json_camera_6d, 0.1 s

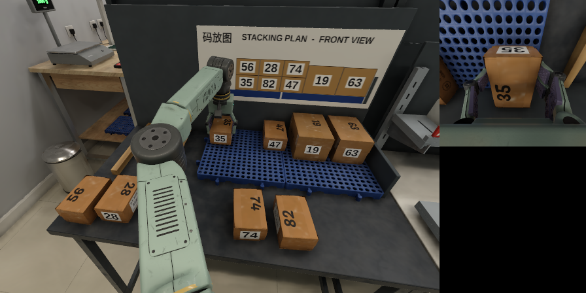R 8 -68 821, 2 70 72, -99 -9 12, 82. Base. Head -1 38. Camera 1353, 0 -79 -61
{"arm": {"position": [0.008, -0.068, 0.821], "rotation": [-0.143, 0.710, -0.689, -0.989, -0.087, 0.117], "gripper": 0.082}, "base": [0.000, 0.000, 0.000], "head": [-0.025, 0.660]}

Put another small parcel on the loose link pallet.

{"arm": {"position": [0.009, -0.064, 0.831], "rotation": [-0.144, 0.711, -0.689, -0.989, -0.087, 0.117], "gripper": 0.097}, "base": [0.000, 0.000, 0.000], "head": [-0.028, 0.660]}
